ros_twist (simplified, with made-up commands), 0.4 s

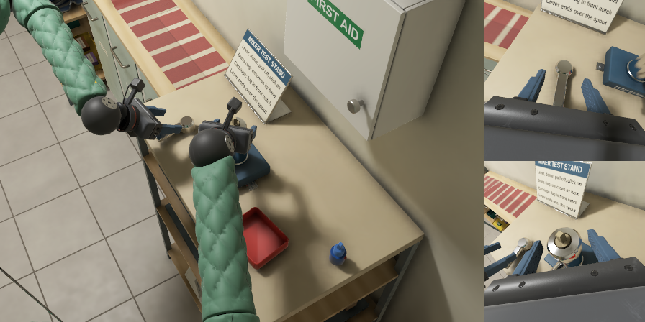R 753 248 143, 37 73 -57, 89 -45 0, 79. L 604 377 64, 71 34 -62, 43 -90 0, 64. Base. Camera 605 -571 1090, 12 60 -79, 98 -21 -1

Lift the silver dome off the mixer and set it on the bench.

right_twist: {linear: {x: 0.004, y: 0.010, z: -0.007}, angular: {x: 0.00, y: 0.00, z: 0.00}}
right_gripper: {position: 0.079}
left_twist: {linear: {x: 0.000, y: 0.000, z: 0.000}, angular: {x: 0.00, y: 0.00, z: 0.00}}
left_gripper: {position: 0.064}
cmd_vel: {linear: {x: 0.000, y: 0.000}, angular: {z: 0.000}}
